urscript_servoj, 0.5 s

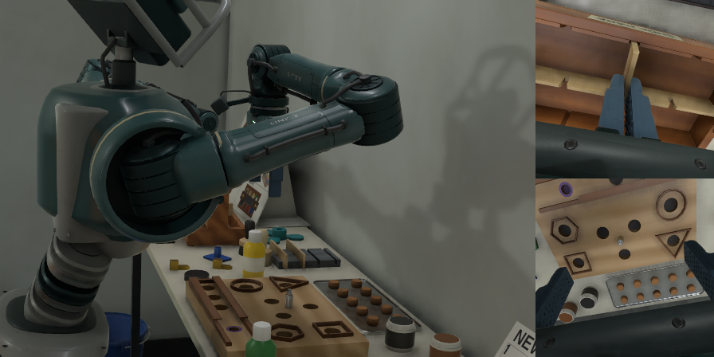R joints 108 6 -79 108 -69 96 -75, 284 50 259, 0 0 -100, 0 100 0, 110. L joints 21 101 -45 80 106 -69 -23, 305 649 66, 0 0 -100, 6 100 0, 4. Torso joints 353. Base. Camera -148 -1344 574, 29 93 -21, 96 -29 5
servoj([1.8810, 0.1046, -1.3752, 1.8906, -1.2041, 1.6809, -1.3045]) # right
rq_move(0) # right
servoj([0.3633, 1.7698, -0.7906, 1.3883, 1.8479, -1.2013, -0.4032]) # left
rq_move(246) # left
set_torso([0.353])
set_base([0.000, 0.000, 0.0000])

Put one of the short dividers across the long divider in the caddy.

servoj([1.8807, 0.1046, -1.3754, 1.8896, -1.2042, 1.6812, -1.3055]) # right
servoj([0.3528, 1.7436, -0.8002, 1.3788, 1.8327, -1.1811, -0.3992]) # left
rq_move(255) # left
set_base([0.000, 0.000, -0.0003])
